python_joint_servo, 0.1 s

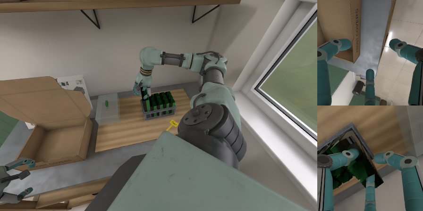R joints 46 79 -45 109 113 -95 67, 434 -445 214, 20 13 -97, 96 -22 17, 37, tips 0 -31 146, 14 8 142, -27 16 146. L joints 74 38 -75 116 100 -105 99, 506 126 217, 29 -15 -95, -94 13 -31, 75, tips 0 46 147, 39 -23 147, -39 -23 147. Torso joints 473. Base. Head -57 48. Camera 68 -68 687, 36 -56 -74, -84 -55 0
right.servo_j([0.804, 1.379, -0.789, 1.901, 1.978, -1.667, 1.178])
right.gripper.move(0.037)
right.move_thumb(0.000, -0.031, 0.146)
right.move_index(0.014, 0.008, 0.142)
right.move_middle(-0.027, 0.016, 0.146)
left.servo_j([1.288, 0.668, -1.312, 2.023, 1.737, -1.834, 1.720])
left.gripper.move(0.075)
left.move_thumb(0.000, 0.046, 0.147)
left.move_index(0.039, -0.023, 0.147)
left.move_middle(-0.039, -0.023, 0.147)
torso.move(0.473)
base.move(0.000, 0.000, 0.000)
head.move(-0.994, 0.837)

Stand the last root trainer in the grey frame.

right.servo_j([0.784, 1.333, -0.801, 1.789, 2.008, -1.666, 1.101])
right.gripper.move(0.021)
right.move_thumb(0.000, -0.020, 0.143)
right.move_index(0.014, 0.008, 0.141)
right.move_middle(-0.018, 0.002, 0.141)
left.servo_j([1.288, 0.668, -1.312, 2.024, 1.737, -1.834, 1.720])
left.move_thumb(0.000, 0.045, 0.147)
head.move(-0.993, 0.837)
